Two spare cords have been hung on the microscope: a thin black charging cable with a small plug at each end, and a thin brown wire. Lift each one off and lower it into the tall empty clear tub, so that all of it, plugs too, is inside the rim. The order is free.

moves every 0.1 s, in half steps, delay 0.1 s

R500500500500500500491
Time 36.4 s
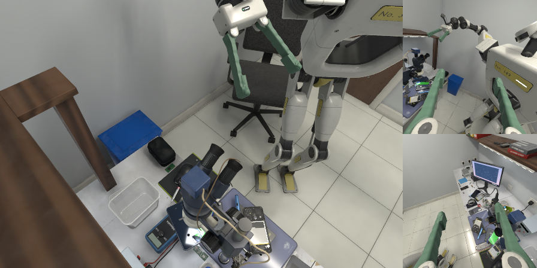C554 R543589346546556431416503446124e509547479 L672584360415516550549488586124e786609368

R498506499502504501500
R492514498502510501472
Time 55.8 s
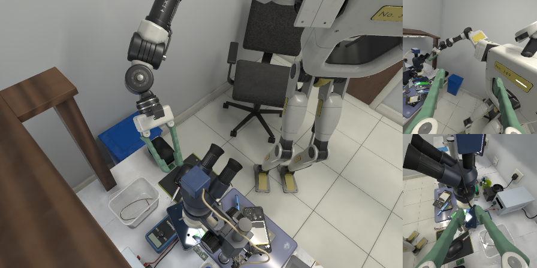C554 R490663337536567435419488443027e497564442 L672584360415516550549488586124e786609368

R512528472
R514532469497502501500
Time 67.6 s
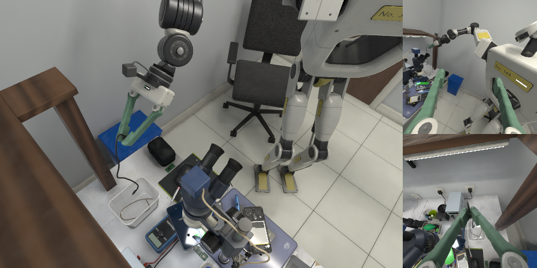C554 R460639340451562439422501563004e502550452 L672584360415516550549488586124e786609368

R502602505505506496500
R503600506505502496500
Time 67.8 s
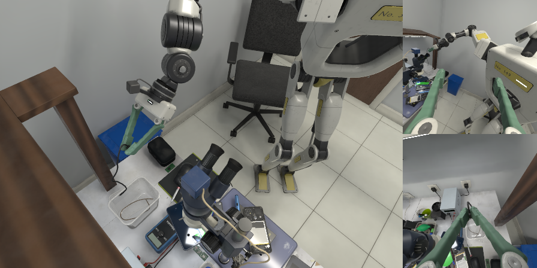C554 R460650340449564443425500567004e499557448 L672584360415516550549488586124e786609368

R503600506505502496500
R504600505505500496500
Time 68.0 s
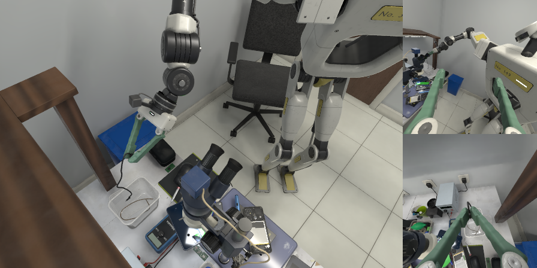C554 R460661341449566445426500567004e497564446 L672584360415516550549488586124e786609368

R505598503505500496500
R504596502505500496500
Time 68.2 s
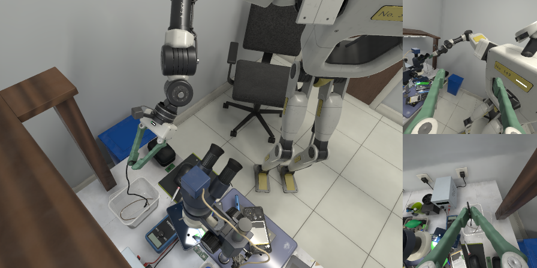C554 R461672342450568446426500568004e495572445 L672584360415516550549488586124e786609368

R503594504507500495500
R501590503508500493500
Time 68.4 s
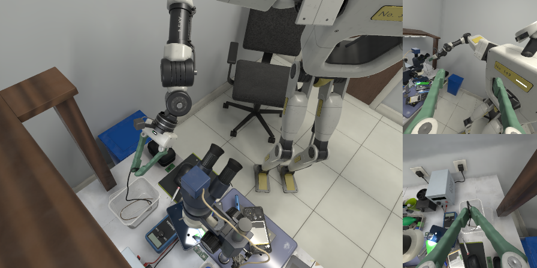C554 R461683342452570448426500568004e494581444 L672584360415516550549488586124e786609368

R500584500509500491500
R499578497509500491500
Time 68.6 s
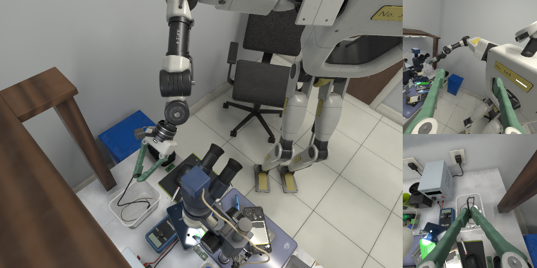C554 R461693342453573450426500568004e494590443 L672584360415516550549488586124e786609368

R499558497508500493500
R500538500505500496500
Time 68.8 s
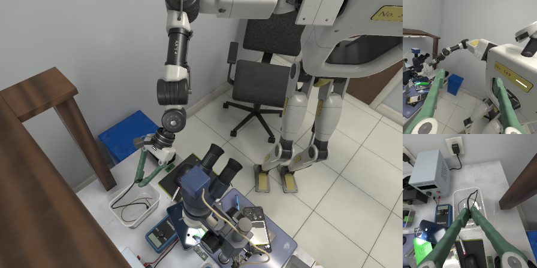C554 R461704342457577453426500568004e495602442 L672584360415516550549488586124e786609368

R499518502
hold
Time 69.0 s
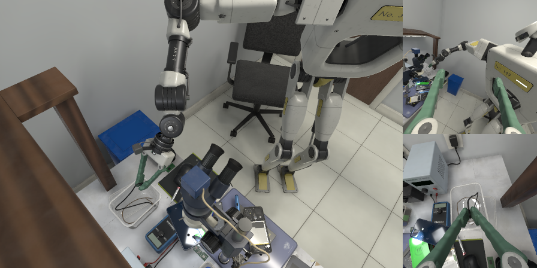C554 R461707342458578454426500568004e495603442 L672584360415516550549488586124e786609368

hold
hold
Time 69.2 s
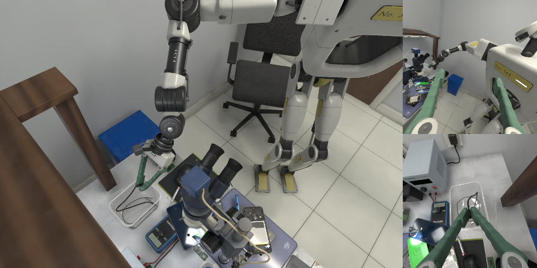C554 R461707342458578454426500568004e495604442 L672584360415516550549488586124e786609368

R497508496501500498500
R497518494504500497500
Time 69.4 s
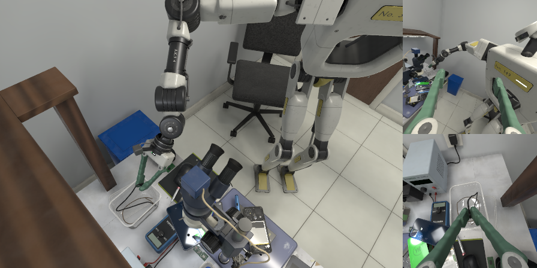C554 R461707342458578454426500568004e495604442 L672584360415516550549488586124e786609368

R494530490505500496500
R491538491505500496500
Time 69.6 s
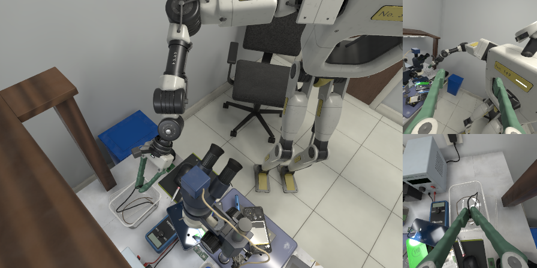C554 R460710341459580455426500568004e495607441 L672584360415516550549488586124e786609368

R490540488505502496500
R492540489505502496500
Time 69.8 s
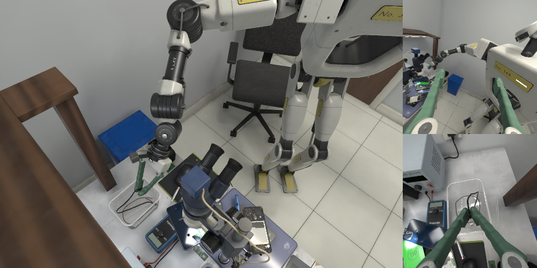C554 R459714340460581457426500568004e497612440 L672584360415516550549488586124e786609368

R493532492505500496500
R495522493504500497540
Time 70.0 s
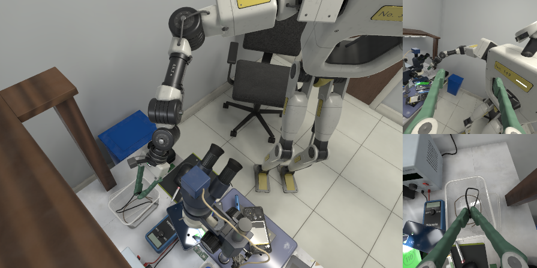C554 R458719339462583459427500568004e498617437 L672584360415516550549488586124e786609368

R497510496
hold
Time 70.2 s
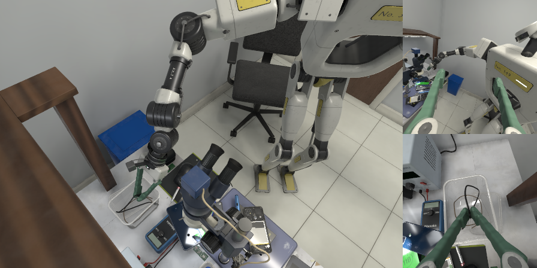C554 R458721338462583460427500568007e499620436 L672584360415516550549488586124e786609368

hold
R500500500
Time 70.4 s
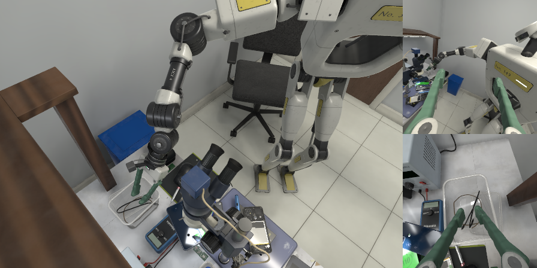C554 R458721338462583460427500568033e499620435 L672584360415516550549488586124e786609368

hold
hold
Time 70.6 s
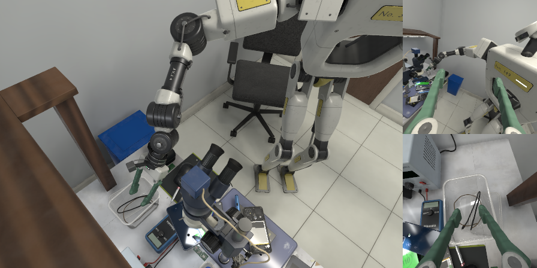C554 R458721338462583460427500568046e499620435 L672584360415516550549488586124e786609368

hold
hold
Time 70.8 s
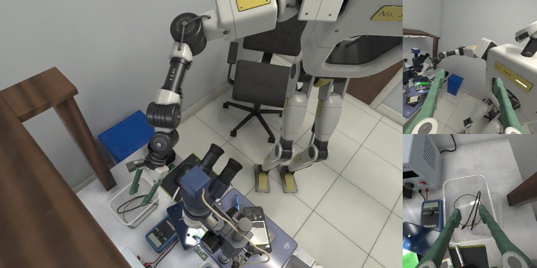C554 R458721338462583460427500568046e499620435 L672584360415516550549488586124e786609368

hold
hold
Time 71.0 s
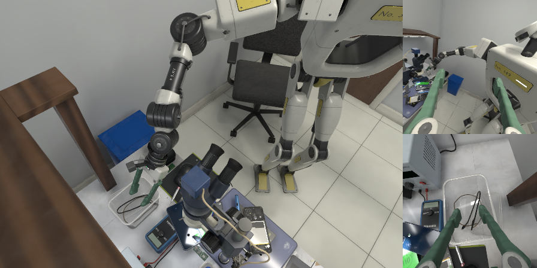C554 R458721338462583460427500568046e499620435 L672584360415516550549488586124e786609368

hold
hold
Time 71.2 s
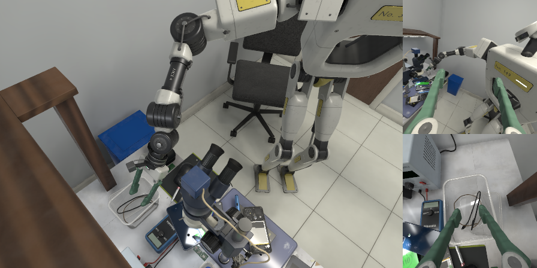C554 R458721338462583460427500568046e499620435 L672584360415516550549488586124e786609368

hold
hold
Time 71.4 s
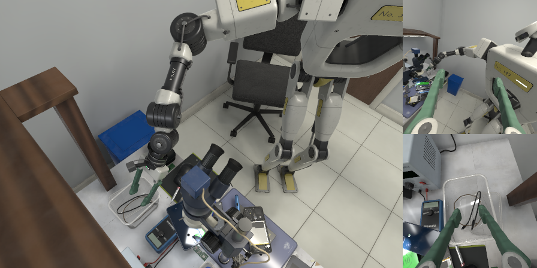C554 R458721338462583460427500568046e499620435 L672584360415516550549488586124e786609368

hold
hold
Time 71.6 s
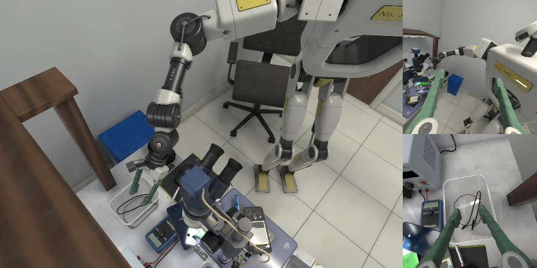C554 R458721338462583460427500568046e499620435 L672584360415516550549488586124e786609368

hold
hold
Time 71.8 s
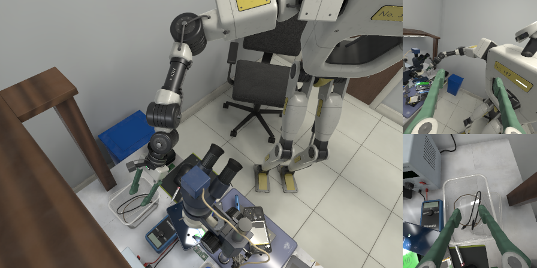C554 R458721338462583460427500568046e499620435 L672584360415516550549488586124e786609368

hold
hold
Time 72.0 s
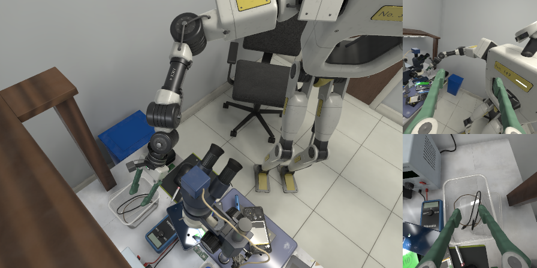C554 R458721338462583460427500568046e499620435 L672584360415516550549488586124e786609368

hold
hold
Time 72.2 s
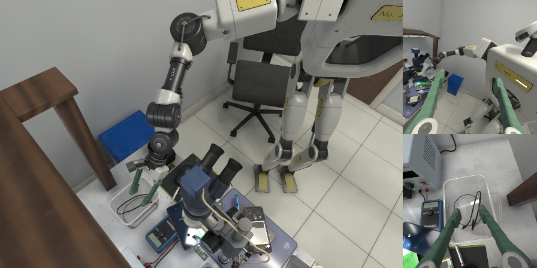C554 R458721338462583460427500568046e499620435 L672584360415516550549488586124e786609368

hold
hold
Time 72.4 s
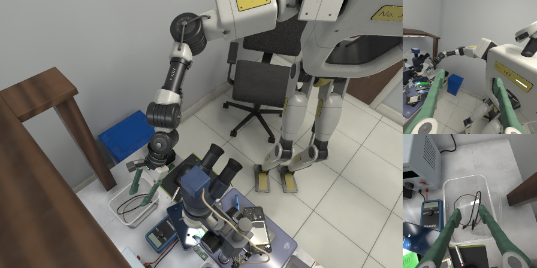C554 R458721338462583460427500568046e499620435 L672584360415516550549488586124e786609368

hold
hold
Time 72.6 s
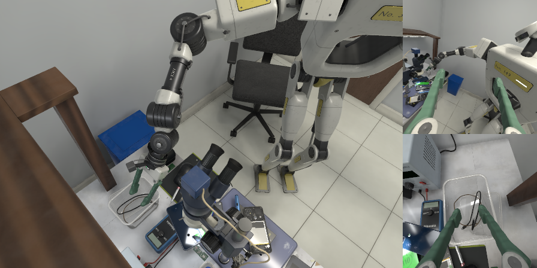C554 R458721338462583460427500568046e499620435 L672584360415516550549488586124e786609368

hold
R501488503
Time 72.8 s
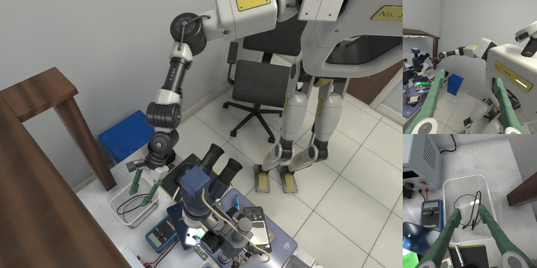C554 R458721338462583460427500568046e499620435 L672584360415516550549488586124e786609368

R503474504
R504454505496500503500
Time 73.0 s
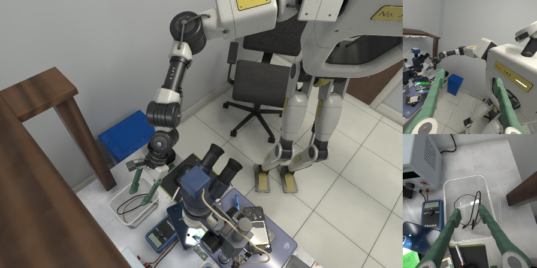C554 R458719338462583460427500568046e499619436 L672584360415516550549488586124e786609368

R507438508495500504507
R510424512495502506500
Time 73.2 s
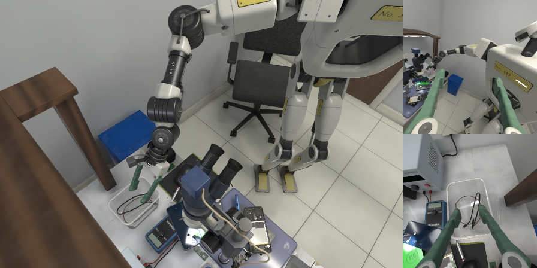C554 R458713339461582458427500568046e498615437 L672584360415516550549488586124e786609368

R514418516492504507521
R518414521487508511500
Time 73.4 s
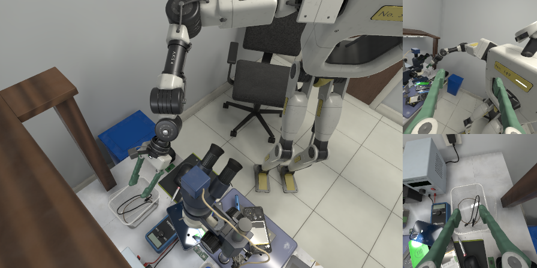C554 R460705340458580457428500569051e496608440 L672584360415516550549488586124e786609368

R523412525485510515519
R525420526486508513500
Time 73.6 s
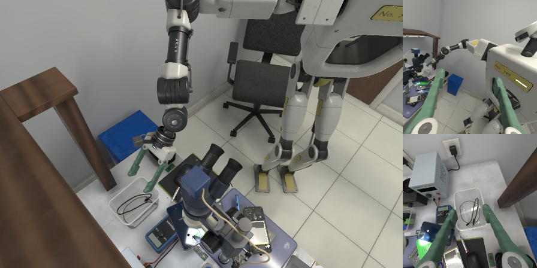C554 R462695343453575454430500571070e494596442 L672584360415516550549488586124e786609368

R520432522490508511505
R512452515494506508500
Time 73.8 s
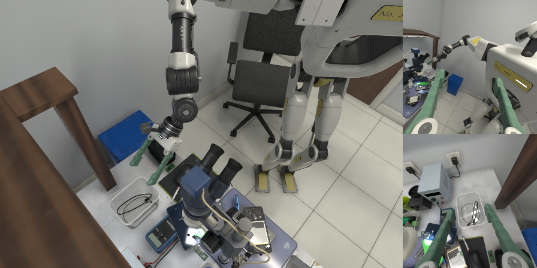C554 R465686346448571452432500574078e494585443 L672584360415516551549488586124e786609368

R507470508495504506500
R503486504
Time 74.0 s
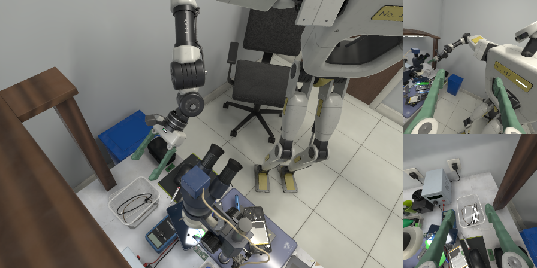C554 R466682347445568451434500575080e494579443 L672584360415516550549488586124e786609368

hold
hold
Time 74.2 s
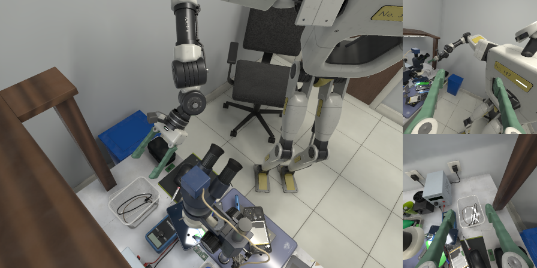C554 R466681348444567451434500575080e494578443 L672584360415516550549488586124e786609368

hold
hold
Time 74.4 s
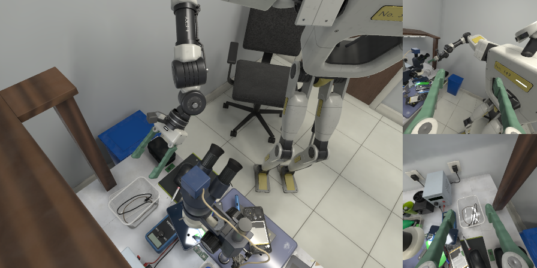C554 R466681348444567451434500575080e494577443 L672584360415516550549488586124e786609368

hold
hold
